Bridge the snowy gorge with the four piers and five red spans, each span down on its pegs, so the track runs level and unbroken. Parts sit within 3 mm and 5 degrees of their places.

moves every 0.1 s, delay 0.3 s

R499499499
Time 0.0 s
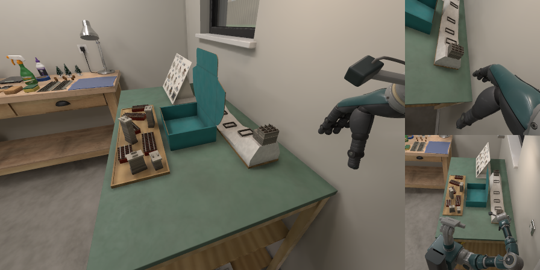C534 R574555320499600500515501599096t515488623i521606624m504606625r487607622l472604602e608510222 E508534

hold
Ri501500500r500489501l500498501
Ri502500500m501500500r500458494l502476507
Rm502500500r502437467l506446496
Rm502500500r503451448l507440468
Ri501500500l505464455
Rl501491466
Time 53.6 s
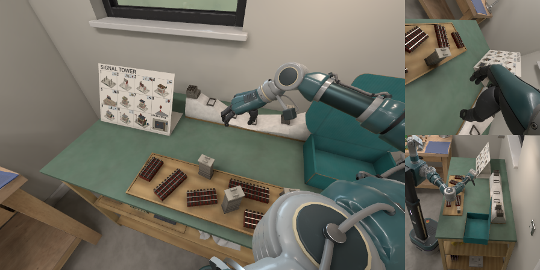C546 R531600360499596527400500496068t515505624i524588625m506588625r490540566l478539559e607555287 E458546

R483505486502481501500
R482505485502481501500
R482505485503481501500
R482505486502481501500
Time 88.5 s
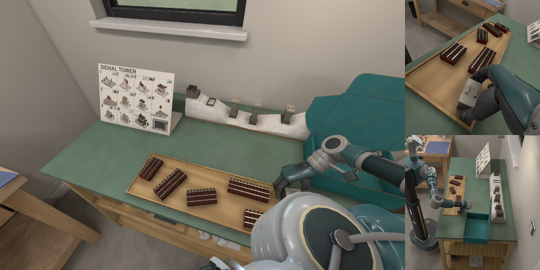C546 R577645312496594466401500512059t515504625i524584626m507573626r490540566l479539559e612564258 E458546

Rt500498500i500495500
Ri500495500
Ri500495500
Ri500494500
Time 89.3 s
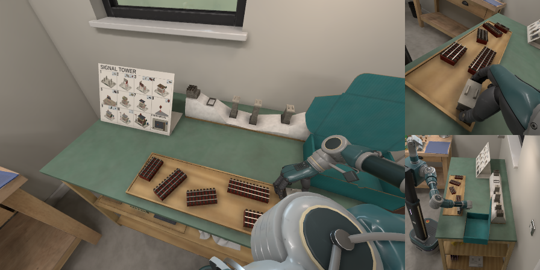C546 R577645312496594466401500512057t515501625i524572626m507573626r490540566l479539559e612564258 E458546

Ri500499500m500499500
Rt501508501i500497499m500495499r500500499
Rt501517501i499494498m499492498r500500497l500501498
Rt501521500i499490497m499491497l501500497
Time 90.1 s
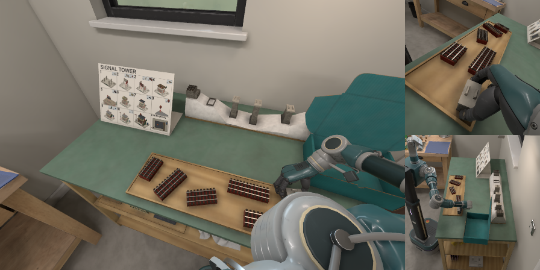C546 R577645312496594466401500512050t515504625i524567625m506570625r490540563l479539557e612564258 E458546

R499488500
R497478502i499489497r500501497l500500498
R490478517500504500500
R483483534500509500500
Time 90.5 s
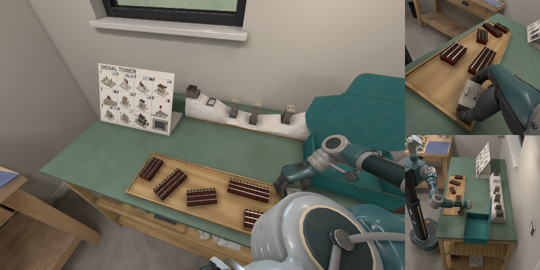C546 R577644312496594466401500512050t515503625i523566626m506569625r490540559l479540554e612564257 E458546

R479490545500514500500m500492497r499501499l500501499
R476495548500517500500e497509529
R476498548500518500500
R476499547500518500500t500519500r500501499l500501499
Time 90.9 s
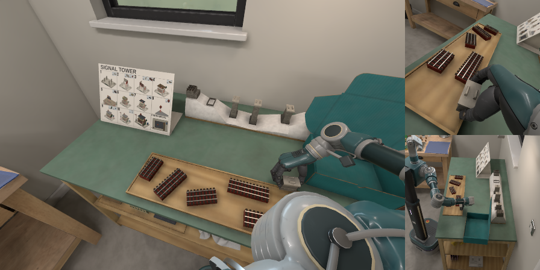C546 R573636323493594466402500521050t515503625i524566626m506569625r490541557l479540552e612562261 E458546

R476500547500519500500
R476499547501519500500
R476498547501519500500
R477497546501519500500
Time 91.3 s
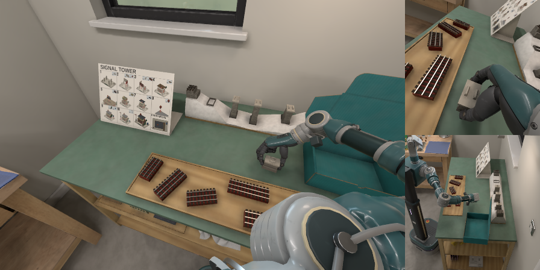C546 R562635343484594469411500546050t514503625i524566626m507569625r490542556l478542551e611564273 E458546

R476495545500519500500
R476492544500519500500
R475489542501519500500
R475485541501519500500
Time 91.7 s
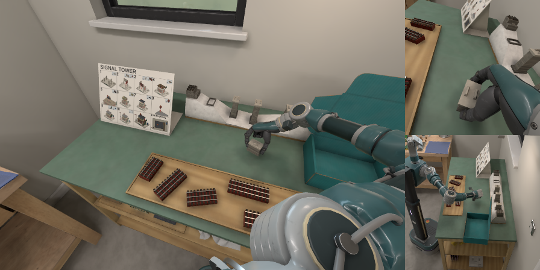C546 R552634364476594475427500569050t514503625i524566626m507569625r490542556l478542551e608563286 E458546

R475480538501519500500
R476476536501519500500t502519500r500501500
R476476536500518500500
R476478537500519500500
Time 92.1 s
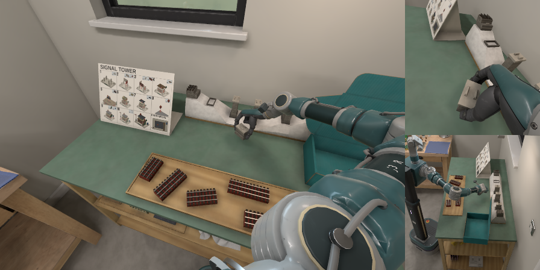C546 R542629383469594482449500586049t514503625i524566626m507569625r490542556l478542551e602559298 E458546

R476481539501519500500
R477483540501519500500
R478486541500519500500
R478488541500519500500
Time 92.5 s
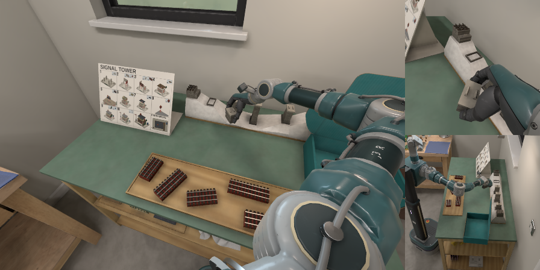C546 R531620400466594492475499597050t514503625i524566626m507569625r490543556l478542551e596556309 E458546

R478490541500519500500
R479493542500519500500
R480499540501519500500
R482505536501517500500
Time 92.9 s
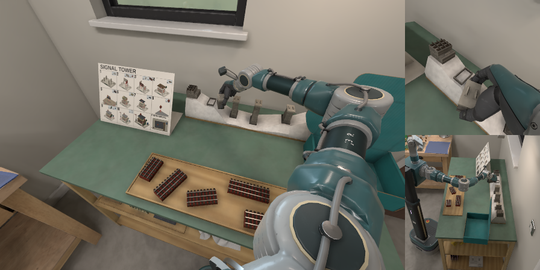C546 R521614419465594501502499600050t514503625i524566626m507569625r490543556l478542551e584557321 E458546

R488512524500512500500e462495520
R494515512500507499500
R499508504
hold
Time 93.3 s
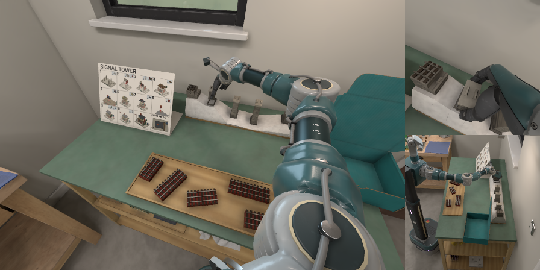C546 R513616436466593510527499596050t514503625i524566626m507569625r490543556l478542551e566558333 E458546

hold
hold
R500499498
hold
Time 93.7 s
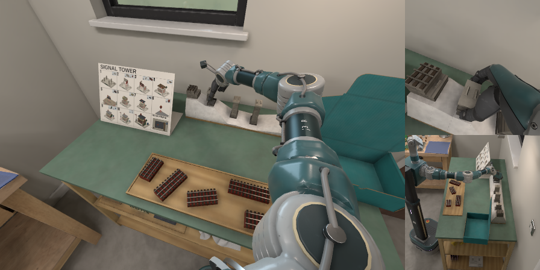C546 R512619439467594512531499595050t514503625i524566626m507569625r490543556l478542551e559557336 E458546

R501500498
R502501498
R503503498501501501500t503519500
R503503498
R503503498500501500500
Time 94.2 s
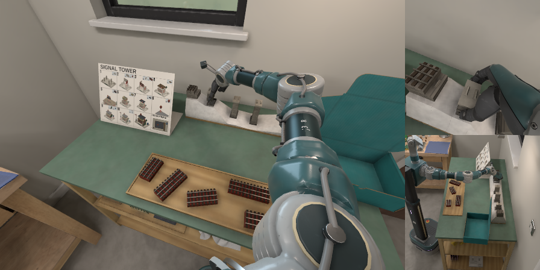C546 R513620439467594512531499595050t514503625i524566626m507569625r490543556l478542551e559557336 E458546

R502504498
R500505497
R500505497
R500504498
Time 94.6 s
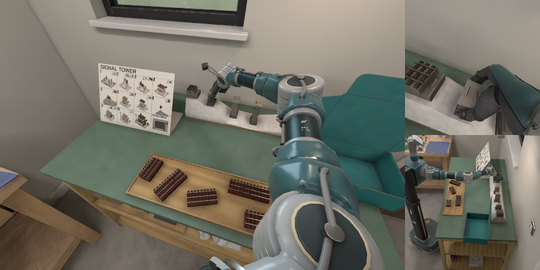C546 R514622439467593513532499595050t516503625i524566626m507569625r490543556l478542551e560558336 E458546

R499504498t501519500
R499504498
R500499498
hold
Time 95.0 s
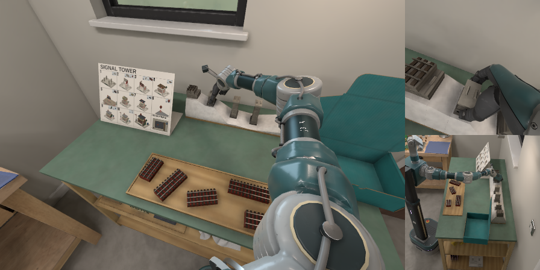C546 R514624439467593513532499595050t516503625i524566626m507569625r490543556l478542551e559559336 E458546

R499499498t500519500
hold
hold
hold
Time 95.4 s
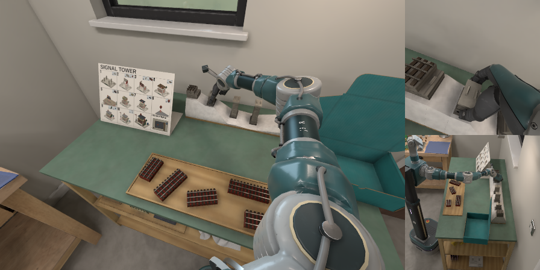C546 R514624439467593512532499595050t516503625i524566626m507569625r490543556l478542551e559559336 E458546

hold
R499498498
R499496498
R500496497501499500500
R501496496501497499500
R501498497
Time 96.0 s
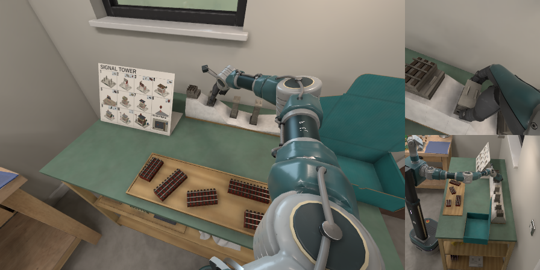C546 R514624439467593513532499595050t515503625i524566626m507569625r490543556l478542551e559559336 E458546

R500501498
R499503498
R500504497
R500504497
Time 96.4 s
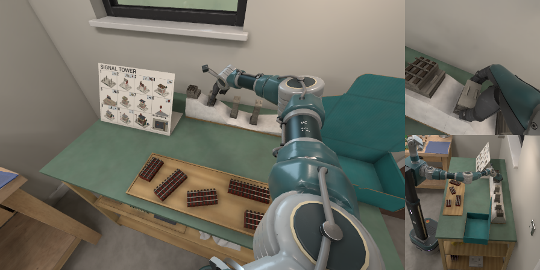C546 R514623439467594512530498595050t515503625i524566626m507569625r490543556l478542551e560559336 E458546

R499506498
R499504498
R500499498t500519500i499490497m499494499
R500498498
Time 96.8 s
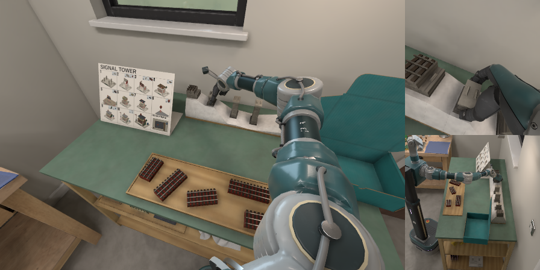C546 R514625439467594512530498595049t515503625i524566626m507569625r490543556l478542551e560559336 E458546

hold
hold
hold
hold
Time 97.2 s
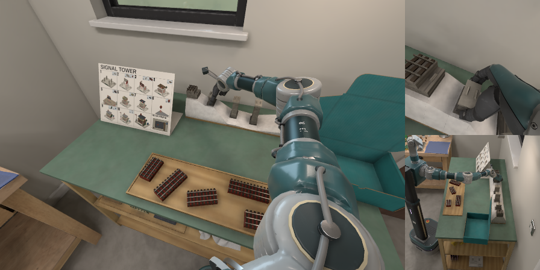C546 R514625439467594512530498595049t515503625i524566626m506569625r490543556l478542551e560560336 E458546

Rt500514500i499492498m500495499
Rt500505500i500497499m500498499
Rt500499500i500501500m500501500
Rt500499500i500502500
Rt500499500i500502500m500502500
Rt500498500i500502500m500503500
Rt500494500i500507500m500509500r500499501l500499501
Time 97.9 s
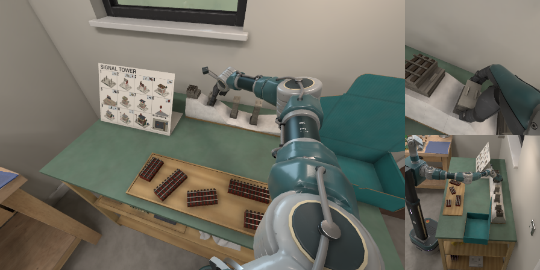C546 R514625439467594512530498595052t514501625i524567626m506569625r490543556l478542551e560560336 E458546

R499499498t500491500i500514500m500516501r500500503
Ri500518500m500517501r500499504l501498505
Ri500515499m500511500r500497504l501499504
Rt501500500r500498505l501498504
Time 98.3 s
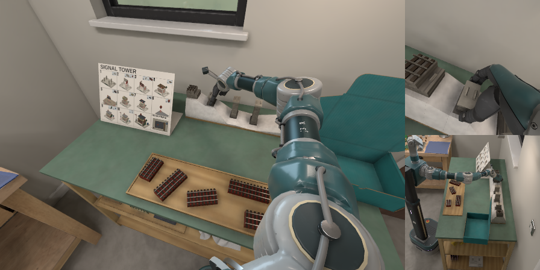C546 R514625439467594512530498595059t514498625i524571626m506573625r490543556l478542551e560560336 E458546

Rt500502501i500503500r500500504l501499503
Rt500503500r500501503
Rt500504500r500500502l500500502
Rr500500502
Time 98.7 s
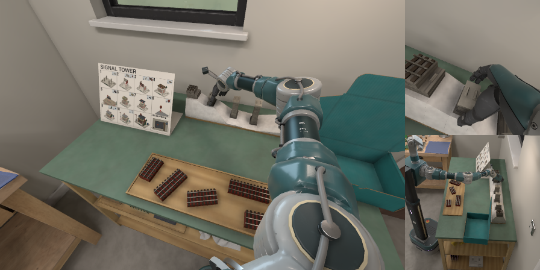C546 R514625439467594512530498595083t515492624i524590625m506590625r490540562l479539556e560560336 E458546

Rt500502500l500500501
Rt500503500r500500501
R500499496t500504500
R501498495t500504500
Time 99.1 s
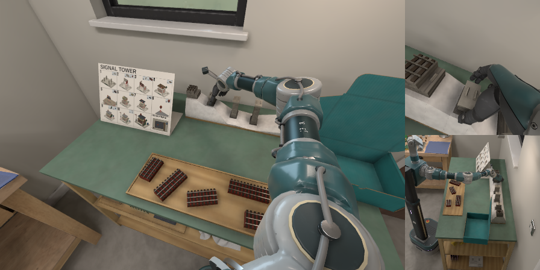C546 R514625439467594512530498595079t515497624i524590626m506590625r490541566l479539559e560560336 E458546

Rt500504500
hold
hold
hold
R500487497t500497500i500503500m500503500
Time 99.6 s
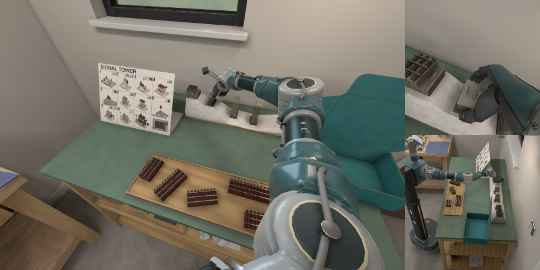C546 R514625438467594512530498595074t515502624i524590626m506590625r490541566l479539559e560559336 E458546

R500473496t500492500i500508500m500508500
R502462490500497500500t500493500
R503458482500494500500
R506463474500489500500
R507471468500483500500m500501500
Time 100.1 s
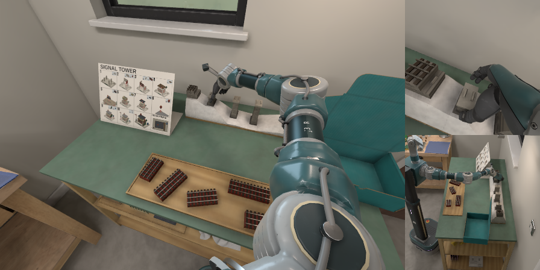C546 R514620438467594512530498595080t515499624i524594626m506594625r490541566l479539559e562558335 E458546

R507478465500481500500
R506481465500481500500
R506485465500480500500
R507489464500480500500
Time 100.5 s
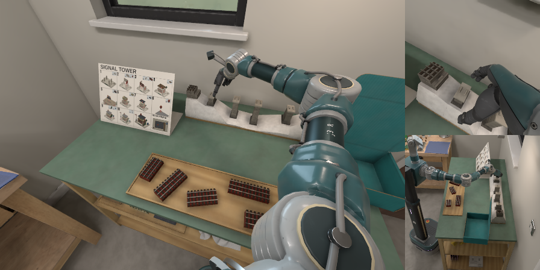C546 R517605428466594507514498599088t515495624i524599626m507598625r490541566l479539559e574555329 E458546

R507493464499481500500
R507495464499481500500
R507497464500480500500
R507498464500480500500
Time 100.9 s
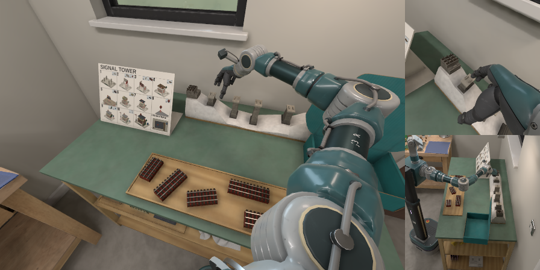C546 R519598413466594497485497599088t515495624i524599626m507598625r490541566l479539559e586555320 E458546

R506499465499481500500
R506500466499481500500e510505486
R506501466499481500500e509506487
R507501466500481500500e508506487
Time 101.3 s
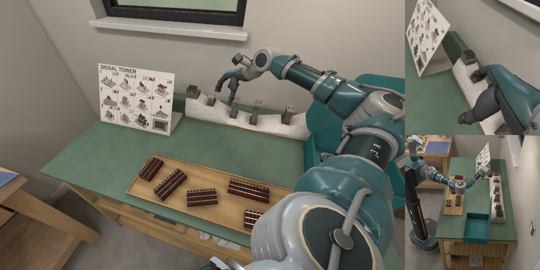C546 R523597398468594488458498591088t515495624i524599626m507598625r490541566l479539559e593556312 E458546

R506502466500481500500
R506503466499481500500
R506503467499481500500
R506503467500481500500
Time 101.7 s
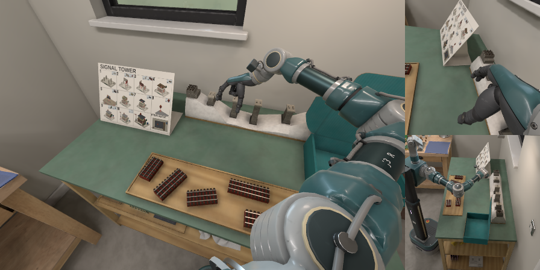C546 R526597383473594479434498575088t515495624i524599626m507598625r490541566l479539559e598558306 E458546

R506503467500481499500
R506503467500481499500
R506504468500481500500
R505505468499481500500
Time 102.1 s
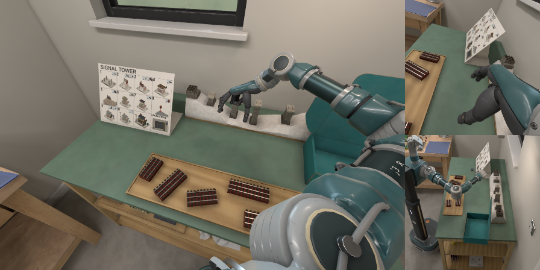C546 R529599369480594472415498553088t515495624i524599626m507598625r490541566l479539559e601560301 E458546

R505505468499481500500e502506495
R505505468500481499500e503504494
R506505469500481499500e503502494
R506505468500481500500
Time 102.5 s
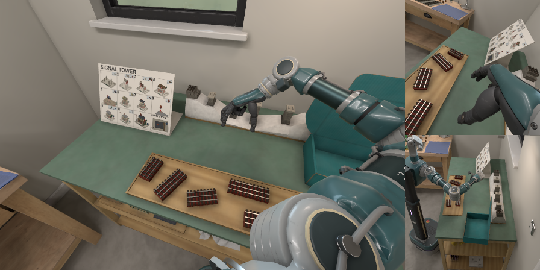C546 R532601355489594467404499527088t515495624i524599626m507598625r490541566l479539559e603560297 E458546

R505505469500481500500
R505506468499481499500
R505507469499481499500
R506507469500481500500
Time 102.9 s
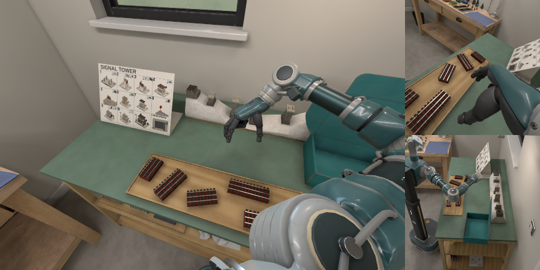C546 R535603342499594466400499499088t515495624i524599626m507598625r490541566l479539559e604562294 E458546

R506507469500481500500
R505508469500481500500
R505508470500481500500e503503493
R506509470500481499500e503503493
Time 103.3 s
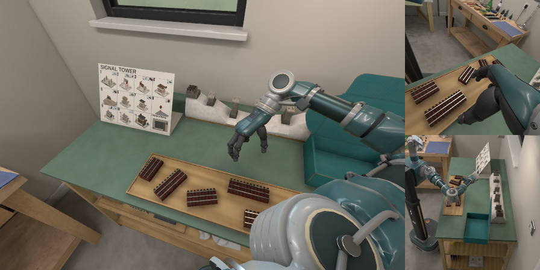C546 R538606328510594467405499470088t515495624i524599626m507598625r490541566l479539559e606562291 E458546

R505510471500482499500e502501495
R505511471500482499500
R505512471500481500500
R505514472500481500500
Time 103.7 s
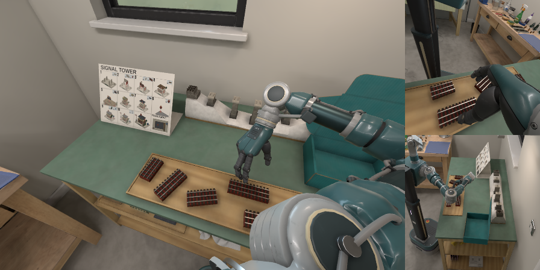C546 R541610316519594472417500444088t515495624i524599626m507598625r490541566l479539559e607563289 E458546

R505516474500481500500
R504518475500481500500
R503521477500481500500e497500506
R503523481500482500500
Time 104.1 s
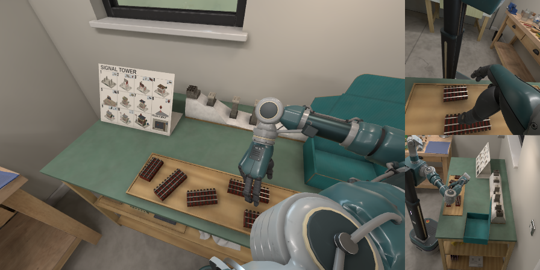C546 R544615304526594478436500423088t515495624i524599626m507598625r490541566l479539559e608562287 E458546

R502524485500482500500
R501524488500483500500
R500522493500488500500
R499519497500494500500
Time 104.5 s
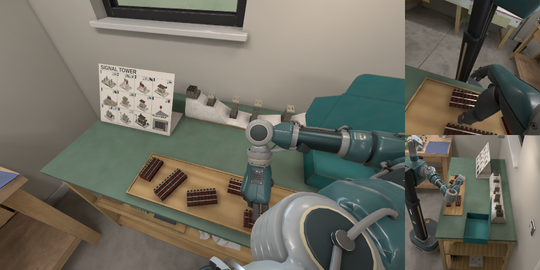C546 R546624294531594487461500408088t515495624i524599626m507598625r490541566l479539559e607561290 E458546

R499511499
hold
hold
hold
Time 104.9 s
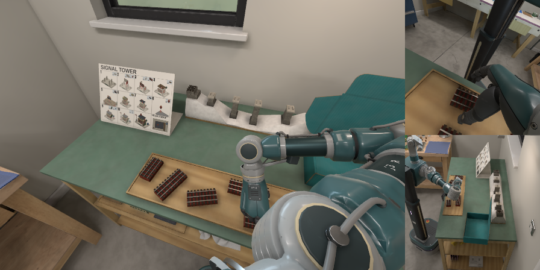C546 R547634291534594493479500402088t515495624i524599626m507598625r490541566l479539559e603559298 E458546

hold
hold
R499500500
R499501501
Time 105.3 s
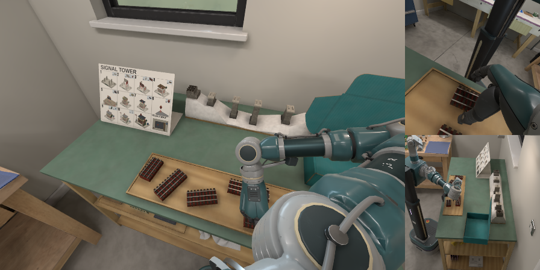C546 R547635291533594493479500402088t515495624i524599626m507598625r490541566l479539559e603559298 E458546

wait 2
R499499499
R499500499t500502500i500498500m500498500
R497504497t500505500i500495500m500495500
R496508496t500505500m500495500
R494513495t500505500i500496500m500495500
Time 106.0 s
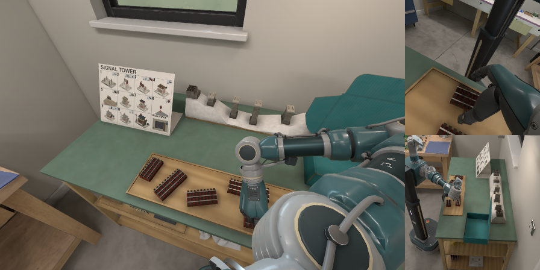C546 R547635292533594492479500402088t515495624i524599626m507598625r490541566l479539559e602559299 E458546

R494517495t500505500i500496500m500495500
R496518496t500505500i500496500m500495500e489497517
R498518498t500505500i500496500m500495500e490496515
R499515499t500505500i500496500m500495500e492498511
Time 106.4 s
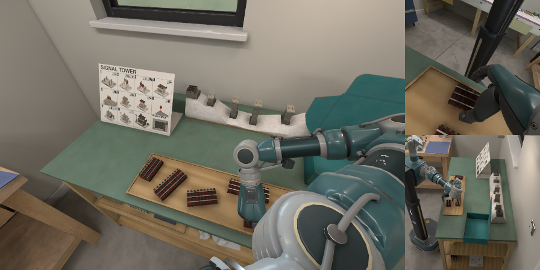C546 R545639290533594493479500402077t515501624i524593626m506593625r490541566l479539559e600559302 E458546

R500511500t500499500i500496500m500495500
R500506500i500496500m499500500
R500503500i500495500
Ri500495500
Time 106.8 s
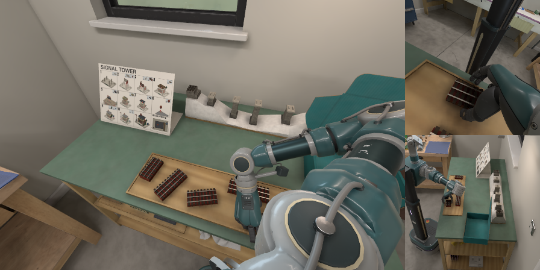C546 R545646289534594492479500402066t515507624i524588626m507587625r490541566l479539559e596557309 E458546

Ri499495500
Ri499495500m501500500
Ri499495500
Ri500495500
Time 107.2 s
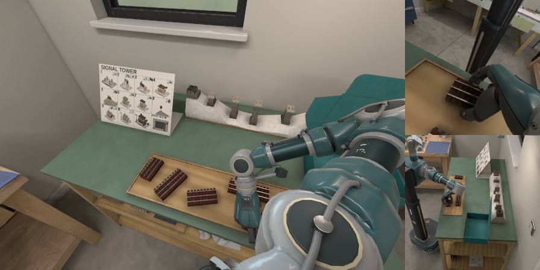C546 R545647290534594493479500402064t516506624i524583625m506588625r490541566l479539559e596557310 E458546

Rt499504500i500498500m500498500
Rt500512500i499494500m500494500r500500498l500501499
Rt500520499i499490499m500490499r500500497l501500497
Rt500522498i499489499l501500497
Rt500519497i499487498m500488498r500500497l501501497
Rt499514497i499484498m499486498r500500497l501500498
Rl500500498
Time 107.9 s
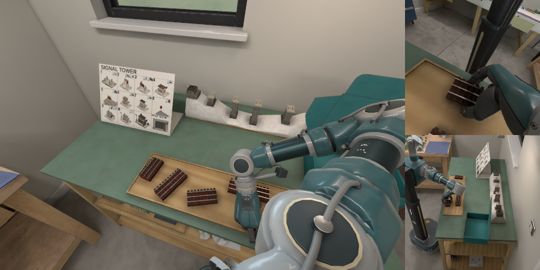C546 R545647289534594493479500402053t517516624i524581626m507586625r490541564l479539557e596557310 E458546

Rm500487498r499500497l500500498
R500502502501499500500l500500498
Ri499486498m500489498r500501497l500501498
hold
R500501502
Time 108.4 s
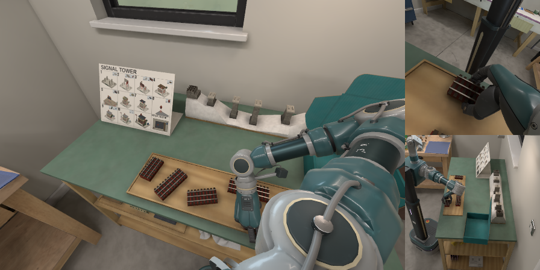C546 R545647289534594492478499402047t518519624i524579625m506583625r490540560l479539554e596557310 E458546

R500491502r500501499l500501499
R499479502501500500500
R496475508500505500500t498515498i499488499m500492499r499501499l500501499
R492478516500511500500t501518496i499485498m500495499r499501499
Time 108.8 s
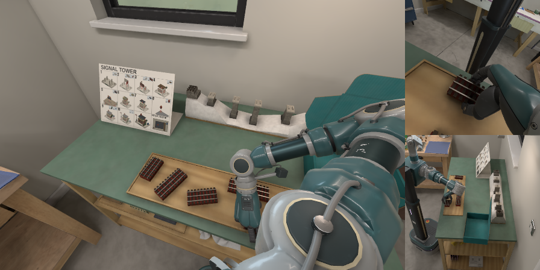C546 R545647290534594492479500402047t518519624i524578625m506583625r490541557l479540552e596557310 E458546

R489481522500515500500
R489484523500518500500
R489486524500519500500
R489486524500519500500t504518497i498486498e502503495
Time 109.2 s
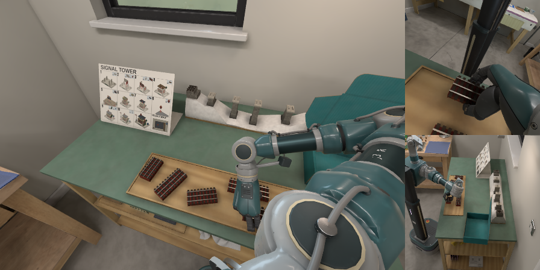C546 R542637295532594489468500405044t514519624i525577625m506578624r490542556l478542551e599556304 E458546

R489486525500519500500e502505496
R489487525500519500500
R488487525500519500500
R488486526500518500500
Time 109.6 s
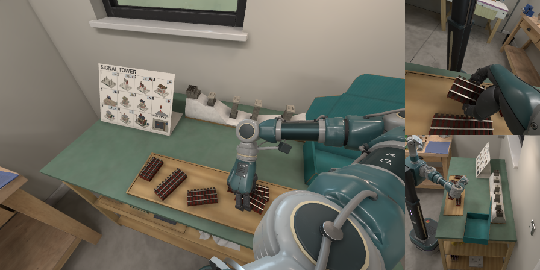C546 R537631305528594480442500418044t515519624i525577626m506577624r490543556l478542551e601557302 E458546

R488486526500518500500
R488487527501519500500
R489487527501519500500
R489487527500519500500
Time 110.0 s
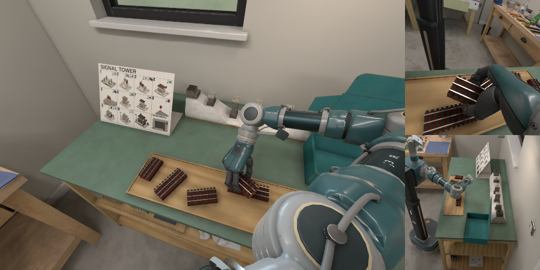C546 R532625317521594473422499438044t516519624i524577626m506577624r490543556l478542551e601557301 E458546

R489487528500519500500t504519497m500495500
R489487528501519500500
R490487528501519500500
R491488529500519500500
